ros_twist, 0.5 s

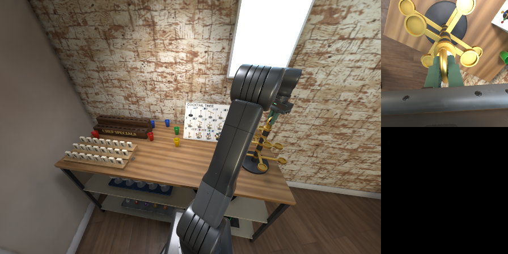R 545 -327 1117, -1 0 -100, 85 52 -1, 9. Base. Head 9 36. Camera -82 12 1487, 80 12 -58, 15 -99 0

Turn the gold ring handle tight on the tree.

twist: {linear: {x: -0.001, y: -0.001, z: 0.002}, angular: {x: 0.00, y: 0.00, z: -0.37}}
gripper: {position: 0.000}
cmd_vel: {linear: {x: 0.000, y: 0.000}, angular: {z: 0.000}}
head: {pan: 0.00, tilt: 0.00}
